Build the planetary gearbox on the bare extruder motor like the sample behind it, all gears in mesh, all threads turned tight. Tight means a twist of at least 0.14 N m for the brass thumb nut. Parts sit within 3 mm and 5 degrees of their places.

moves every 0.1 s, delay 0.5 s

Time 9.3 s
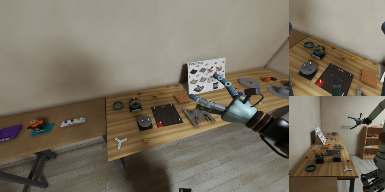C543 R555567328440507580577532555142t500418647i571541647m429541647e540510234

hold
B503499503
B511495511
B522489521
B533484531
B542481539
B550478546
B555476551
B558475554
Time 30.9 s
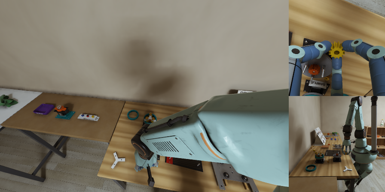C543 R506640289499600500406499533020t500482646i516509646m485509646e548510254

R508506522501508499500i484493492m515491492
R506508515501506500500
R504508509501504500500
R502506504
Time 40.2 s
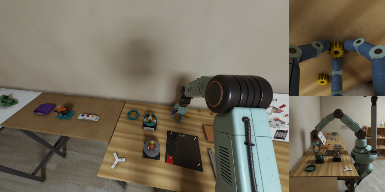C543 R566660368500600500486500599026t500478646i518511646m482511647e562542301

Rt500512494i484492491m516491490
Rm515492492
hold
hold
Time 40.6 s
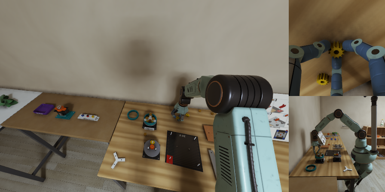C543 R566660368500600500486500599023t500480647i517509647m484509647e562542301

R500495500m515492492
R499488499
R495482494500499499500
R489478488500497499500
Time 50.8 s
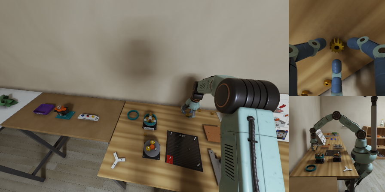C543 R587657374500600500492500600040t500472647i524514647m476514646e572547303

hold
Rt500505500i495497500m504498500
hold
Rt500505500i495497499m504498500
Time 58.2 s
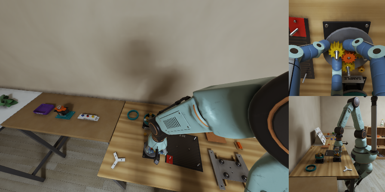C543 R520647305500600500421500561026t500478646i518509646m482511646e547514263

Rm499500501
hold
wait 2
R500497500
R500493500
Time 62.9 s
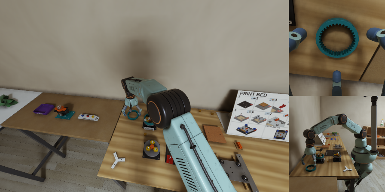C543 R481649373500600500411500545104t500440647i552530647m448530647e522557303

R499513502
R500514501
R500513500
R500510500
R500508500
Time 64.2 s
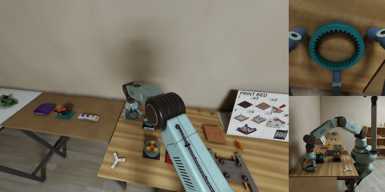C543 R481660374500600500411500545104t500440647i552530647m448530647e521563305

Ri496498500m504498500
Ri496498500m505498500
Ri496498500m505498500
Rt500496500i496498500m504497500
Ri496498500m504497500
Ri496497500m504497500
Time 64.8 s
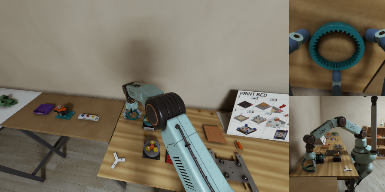C543 R481660374500600500411500545096t500445647i549528647m451528647e521563305

Rt500502500i499499500m501500500
Rt500507500i494497500m506497500
Rt500512500i488494499m512494499
Rt500515499i481490497m518490497
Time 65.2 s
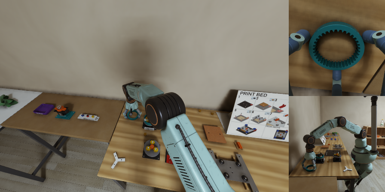C543 R481660374500600500411500545090t500444647i545526647m455526647e521563305

Rm518491497
hold
hold
hold
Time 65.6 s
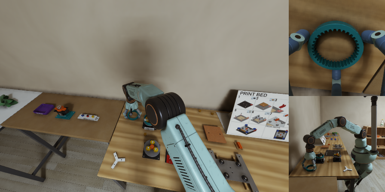C543 R481660374500600500411500545087t500446647i544524647m457524647e521563305

R500495500
R500488500
R501480498500499500500
R503474494
R506468487500498500500
R510465479499497500500
R514466471499497500500
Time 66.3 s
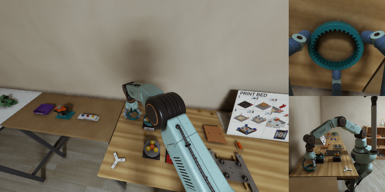C543 R481658374500600500411500545084t500447647i543524647m457524647e521563305

R517470466500497500500
R520476462500497500500
R521481459499497500500
R521485458499497500500
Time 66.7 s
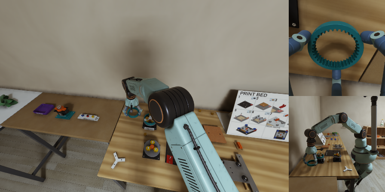C543 R483646370500600501410500543084t500447647i543524647m457524647e523554301

R521489457499497499500
R522492456499497499500
R522494455499496500500
R522497455499496500500
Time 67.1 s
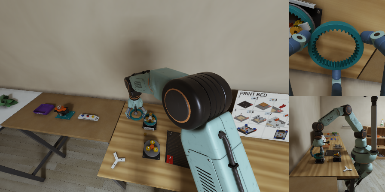C543 R491634355499600501408499539084t500447647i543524647m457524647e530535290

R522501456499497499500
R520504460499497499500
R518506465499497500500
R514508472499497500500
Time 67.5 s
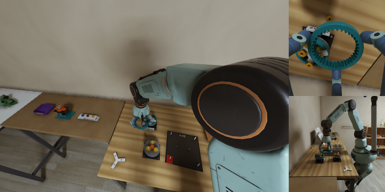C543 R501630336500600501406499535084t500447647i543524647m457524647e539522276

R511510479499497500500
R507511486500497500500
R504509491500498499500
R502507496499498499500
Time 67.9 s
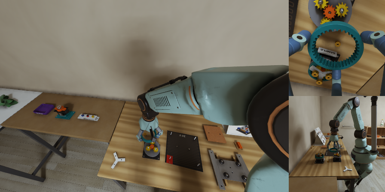C543 R510631318500600501405500530084t500447647i543524647m457524647e546514263

R500505499
hold
hold
R500500500
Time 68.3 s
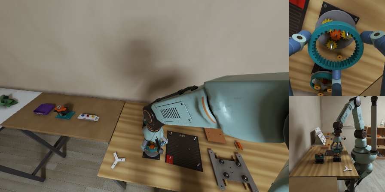C543 R514635309500600500403499526084t500447647i543524647m457524647e549512258

hold
hold
hold
R500503500501499500500
R500506501
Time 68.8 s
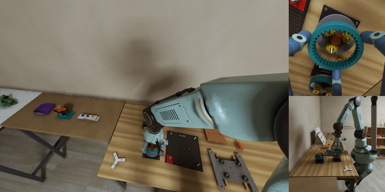C543 R515637309500600500403500524084t500447647i543524647m457524647e549512259

R500508501500499500500
R500509500
R500510500i482492497m518492497
R500509500
R500507500
R500506500
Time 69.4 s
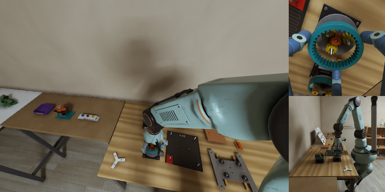C543 R514639309500600500403500523084t500447647i543524647m457524647e548512260

R500506500
R500507500
R500507500
R500506500
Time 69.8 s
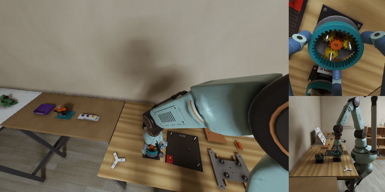C543 R514643309500600500403500523084t500448647i543525647m458524647e547514262

R500504500
R500503500
hold
hold
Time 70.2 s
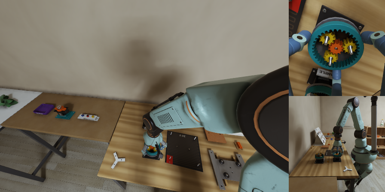C543 R514646309500600500403500523084t500448647i543525647m458524647e545515265

Rt500506500i491495499m510496499
Rt500499500i500500501m500500501
Rt500498500i502501500m498501500
Rt500496500i503502500m496502500
Rt500494500i506504500m493504500
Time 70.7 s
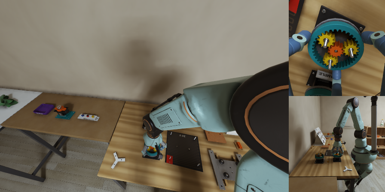C543 R514647309500600500403500523085t500448647i543525647m457524647e545515266

Ri506504500m494504500
Rt500498500i504502500
hold
Rt500501500
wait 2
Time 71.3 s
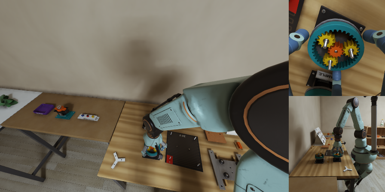C543 R514647309500600500403500523096t500442647i548528647m452527647e545516266

hold
R500495500
R500490500
R500486500
R500483500
R500484500
R500489500
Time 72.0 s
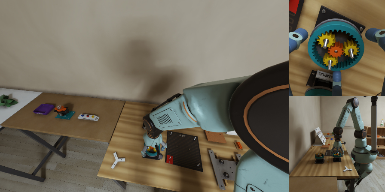C543 R514647309500600500403500523100t500442647i550529647m450529647e545516266

R500495500
hold
hold
R499496500500497500500t500512500i491495500m509494500
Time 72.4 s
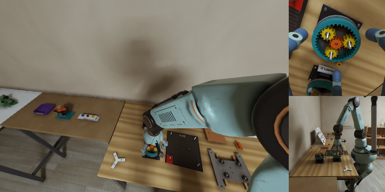C543 R514641309500600500403500523100t500442647i550529647m450529647e547513262

R497491499500494500500m510494500
R491487497500489500500i490495500m510494500
R483487496500484500500t500505500i490494500m510494500
R474490493500480500500t500511500i490494500m510494500
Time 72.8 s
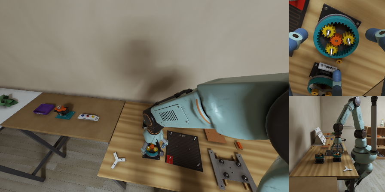C543 R514639309500600500403500523100t500442647i550529647m450529647e548513260

R466495491500477500500t500511500i489494500m511494500
R461501490499475500500t500512500i489494500m511494500
R459506489499474501500t500503499i498499499m502499499
R460509490500475501500t500506499i493496498m507496498
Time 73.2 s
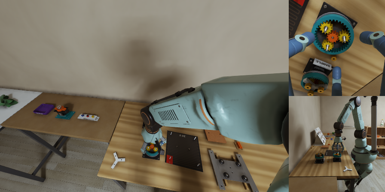C543 R512634308500600500401500510078t500453647i541524647m459523647e549512258

R461511490500476501500t500505500i496498500m504498500
R462514489500477501500t500504500i496498500
R463516490500477500500t500500501i500500501m500500501
R466517491500478500500t500506498i493496497m507496497
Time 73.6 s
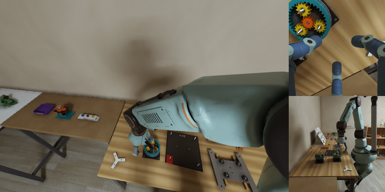C543 R497633304501600500403500475051t500466647i529517647m471516647e544513259

R471517492500480501500t500500501i499500500m501499500
R479517494500481501500t500505499i494496498m507496498
R485515496500483501500t500499501i503501501m497501501
R490513498500486500500i502501501
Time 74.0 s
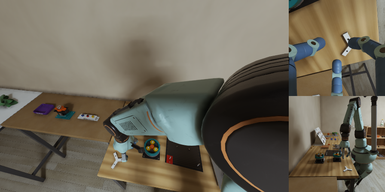C543 R480638299500600500419500442042t500470646i525515647m475514647e534516263

R494510499500489500500m496502501
R497507499500492501500
R499504499500495501500
R501502500500497500500
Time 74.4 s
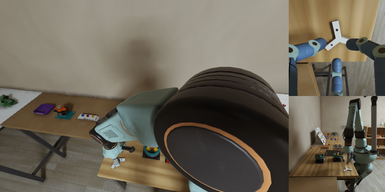C543 R468646296500600500440500420034t500473646i521512645m479512646e524522266

hold
hold
R500500500
R500501500
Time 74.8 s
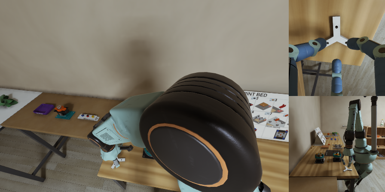C543 R466650295500600500453500412039t500472647i524514646m476513646e520524268

R500504500
R500508500
R500512500
R500514500
R501514500
R501513499
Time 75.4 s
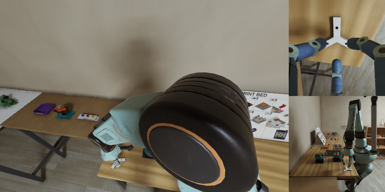C543 R466650295500600500454500411039t500472647i524514646m476513646e519525268

R500511500
R500509500
R500507500
R500504500
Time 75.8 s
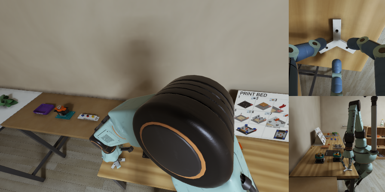C543 R466655295500600500454500411039t500472647i524514646m476513646e517527270

hold
hold
Rt500505500i496498500m504498500
hold
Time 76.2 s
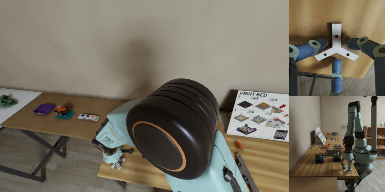C543 R466660295500600500454500411039t500472647i524514646m476513646e515529272

Rt500505500m504498500
Rt500505500i496498500m504498500
Rt500505500i496498500m504498500
Rt500505500i496498500m504498500
Rt500505500i496497500m504498500
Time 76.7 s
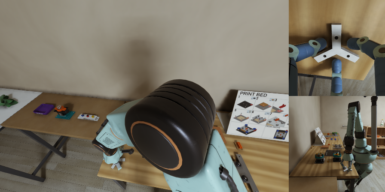C543 R466661295500600500454500411038t500473647i523514646m476513646e514530272

Rt500505500i496497500m504498500
Rt500505500i496497500m504498500
Rt500505500i496498500m504498500
Rt500502499i499499499m501499499
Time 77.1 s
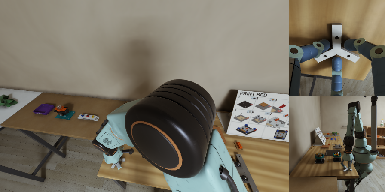C543 R466661295500600500454500411027t500479647i519511646m481511646e514530272

Rt500505497i494497497m505496497
Rt500508496i490494495m509494495
Rt500508496i490494495
Rm509495495
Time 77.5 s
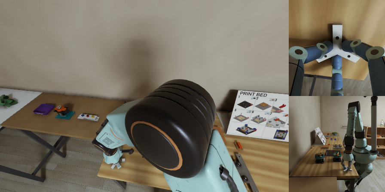C543 R466661295500600500454500411017t500485647i514508647m485509647e514530272

Ri492495495
R500501500
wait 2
R500496500
R501490500
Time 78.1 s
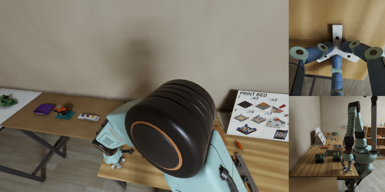C543 R466661295500600500454500411014t500486646i513508646m487508646e514530272

R503482500500501500500
R508476502500503500500
R516472504500506500500
R525470507500509500500
R532471508499512500500
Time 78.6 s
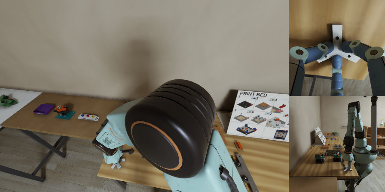C543 R466660295500600500454500411014t500486646i513508646m487508646e515529272

R536475509499513500500
R540478510500514499500
R542481511500515499500
R542485511500516499500
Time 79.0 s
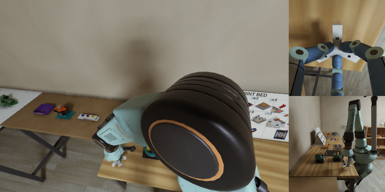C543 R470651296500600500450500413014t500486646i513508646m487508646e522524268

R542488511500516499500
R541492511500516499500
R537496510500516500500
R529501507500514500500
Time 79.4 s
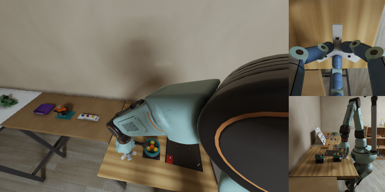C543 R485639300499600500435500424014t500486646i513508646m487508646e536516263

R523504506500511499500
R516507504500508499500
R509508503500506499500
R504507501500504499500
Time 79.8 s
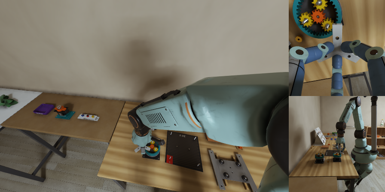C543 R504634305500600500418499442014t500486646i513508646m487508646e546512258

R501505500i492494496m508494496
R500503500501501500500
hold
hold
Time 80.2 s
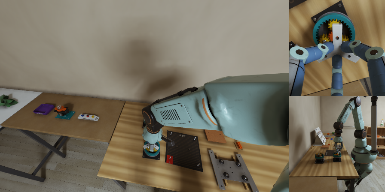C543 R514635308499600500409499458014t500486646i513508646m487508646e549512258

hold
hold
hold
R500501501500501500500
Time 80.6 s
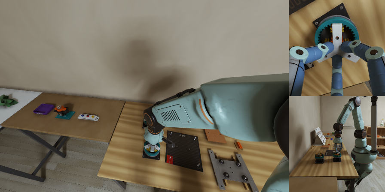C543 R515638308500600500408500461014t500486646i513508646m487508646e549512259

R500502501
R501503500
R501504500
R500504500
R500504500
R500505500
